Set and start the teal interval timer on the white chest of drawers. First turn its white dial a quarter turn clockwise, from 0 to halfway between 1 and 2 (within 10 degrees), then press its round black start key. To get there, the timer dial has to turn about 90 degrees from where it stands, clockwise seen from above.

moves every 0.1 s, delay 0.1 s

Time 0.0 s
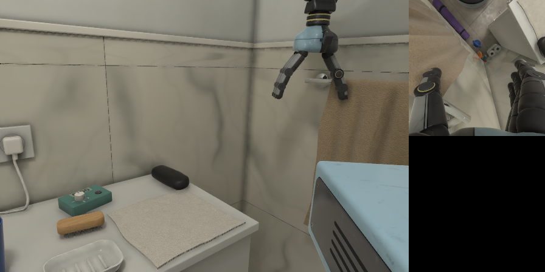C515 R578518448500600500401500510152t500408676i530590678m500590678r470590678e591391348

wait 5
R492500498500498500500t500502500i500498500m500498500r500498500
R483501495500495500500t500506500i500494500m500494500r500494500
R473503493500493500500t500509500i500491500m500491500r500491500
R465504491500491500500t500510500i500490500m500490500r500490500
R456505488500488500500t500510499i500490499m500490499r500490499
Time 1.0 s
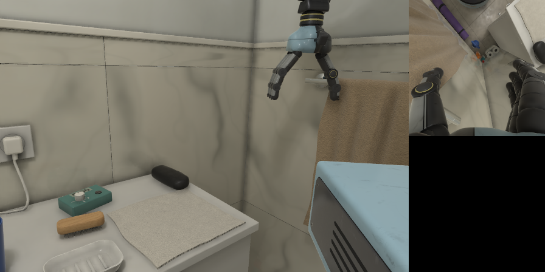C515 R571518446500600500400500504147t500413677i530584679m500584679r470584679e589391347

R450505487500486500500t500508499i500490499m500490499r500490499
R448507486500486500500t500507500i500489500m500489500r500489500
R449508486500486500500t500506500i500489500m500489500r500489500
R449508487500486500500t500507500i500489500m500489500r500489500
R448508487500486500500t500508500i500489500m500489500r500489500
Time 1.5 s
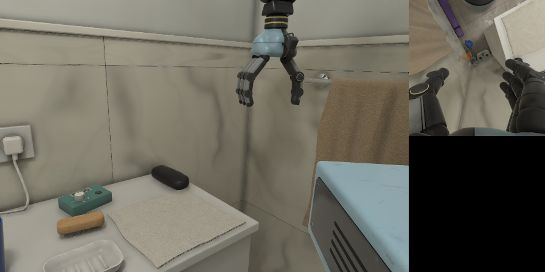C515 R545522439500600500402500479119t500425676i530567678m500567678r470567678e581391347

R449509487500486500500t500508499i500489500m500489500r500489500
R449509486500486501500t500509499i500488500m500488500r500488500
R450510486500486501500t500509500i500488500m500488500r500488500
R449510487500486500500t500510500i500488500m500488500r500488500
R449511487500486500500t500510500i500488500m500488500r500488500
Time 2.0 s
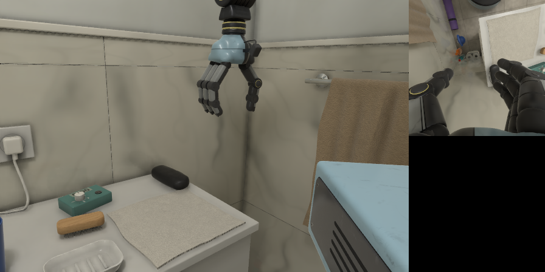C515 R517527431500600500411500454091t500437676i530550678m500550678r470550678e572394351

R449512486500487501500t500511500i500488500m500488500r500488500
R450512486500487501500t500510500i500488500m500488500r500488500
R451513487500486500500t500510500i500489500m500489500r500489500
R450514487500486500500t500511500i500495500m500495500r500495500
R450515487500486501500t500512500i500495500m500495500r500495500
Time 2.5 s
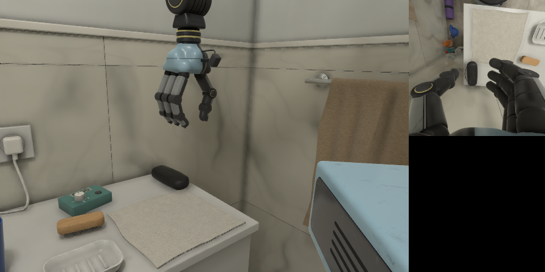C515 R490533423501600500427500432059t500450676i530533678m500533678r470533678e559400356

R451516487500486501500t500512500
R451516487500486501500t500512500i500498500m500498500r500498500
R451517487501486500500t500503500i500498500m500498500r500498500
R452519487501486500500t500509498i500494499m500494499r500494499
R452521487500486501500t500502500i500501500m500501500r500501500
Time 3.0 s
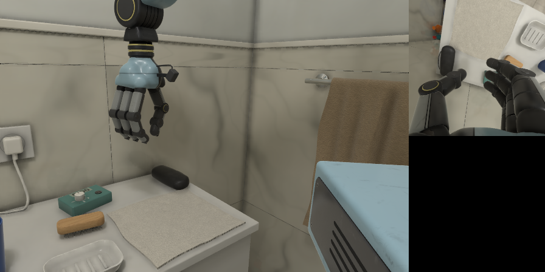C515 R462542415501600500447500415040t500465676i530528678m500528678r470528678e544411362

R453522488500486501500t500503500i500500499m500500499r500500499
R454524488500486501500i500503500m500503500r500503500
R456525488501486500500t500501500
R462526490501488500500i500501501m500501501r500501501
R468524492500489501500
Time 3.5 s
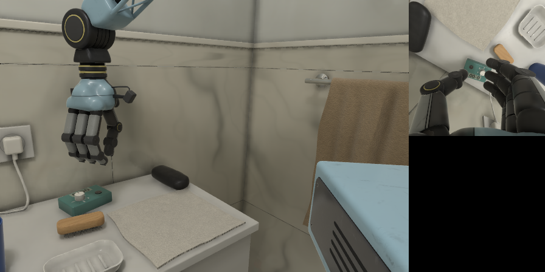C515 R437555408501600500472500404036t500468676i530528677m500528677r470528677e527427366

R476521494500491501500
R484517496501494501500
R490512496501496501500
R495507498
R498504500500499501500
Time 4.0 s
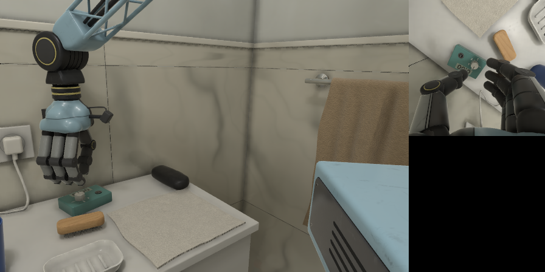C515 R425565405501600500486500401037t500469676i530529678m500529678r470529678e517438367

R500502500
hold
hold
hold
R500500500
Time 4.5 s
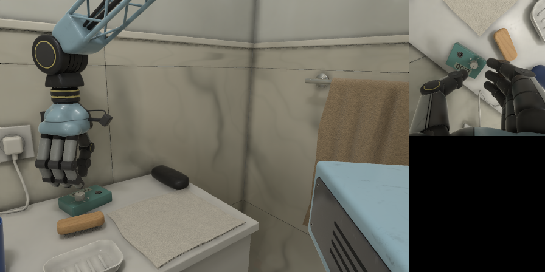C515 R424567405500600500487500401037t500469676i530529678m500529678r470529678e517439368

hold
R501505502500499500500
R502511504
R502517505500499500500
R502518504500498500500t500501500i500498500m500498500r500498500
R501517502t500501500i500499500m500499500r500499500
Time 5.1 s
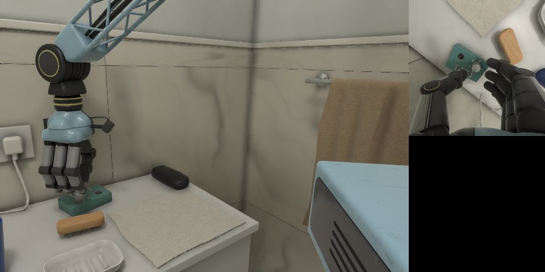C515 R425572406500600500489500401037t500469676i530528678m500528678r470528678e516442369

R501514501t500503499i500498499m500498499r500498499
R500509500t500501500i500498500m500498500r500498500
R500505500t500504500i500495500m500495500r500495500
R501502500t500507500
Rt500510500i500495500m500495500r500495500
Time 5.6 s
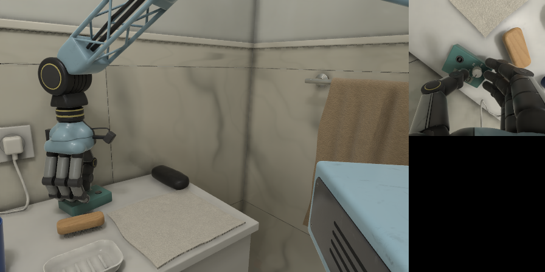C515 R425578407500600500490500401030t500471675i530525678m500525678r470525678e515446370

Rt500504500i500495500m500495500r500495500
Rt500504500i500495500m500495500r500495500
Rt500501500i500499500m500499500r500499500
Rt500504499i500499499m500498499r500499499
R500500500500501500500t500508497i500498498m500496498r500498498
R500500500500506500500
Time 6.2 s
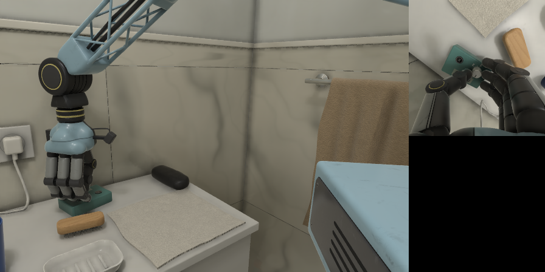C515 R425578407500600500490500401019t500478676i530519678m500521678r470519678e515446370

R500500500500512500500t500508497i500497499m500494498r500497499
R500500499500520500500t500507498
R500500499501527500500t500506498m500493498
R500500499501533500500
R500499500500537500500
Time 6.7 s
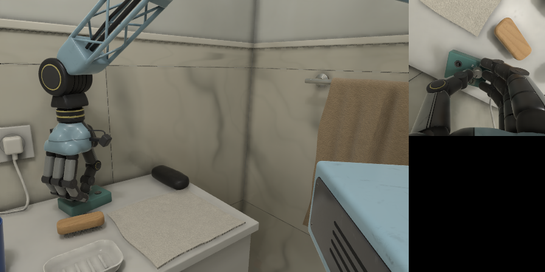C515 R425578407500600500461500408017t500481675i530516676m500521678r470516676e513444368

R500499500500538500500
R500500500500538500500m500492498e488494486
R500500499500538500500
R500499500501538500500
R500500500501536500500
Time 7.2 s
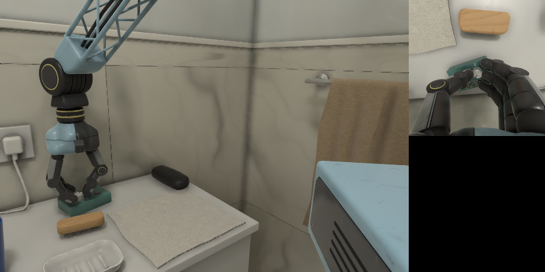C515 R425578406500600500410500456017t500481675i530515676m500521678r470515676e507441361

R500500500500532500500i500499500r500499500
R500499500500525500500
R500500500500518500500
R500500500500511500500
R501500500500506500500
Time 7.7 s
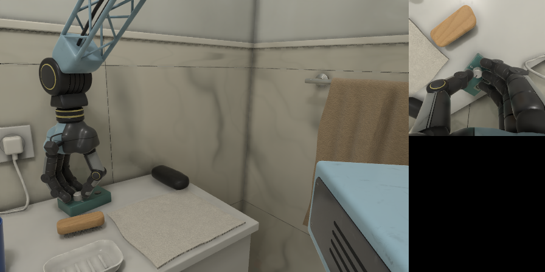C515 R425578407500600500400500509017t500481675i530515676m500521678r470515676e503440356

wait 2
R500500500500500500500
hold
Rt500504499m500494498
R500499500t500501499m500498499
Rt500499500m500501500
R500498500i500501500r500501500
R500497499t500499500i500502500m500501500r500502500
R500492499t500499500m500501500
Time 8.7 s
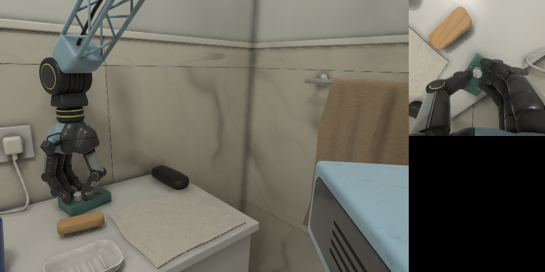C515 R425578407500600500401500515019t500480675i530515676m500522678r470515676e503440356

R501487500t500496500i500505500m500503500r500505500
R504484503502500501500t500493501i500509501m500505500r500509501
R507484506504500503500m500503500
R513488512505500504500t500495501i500506502r500506502
R518494517505500504500i500504501r500504501
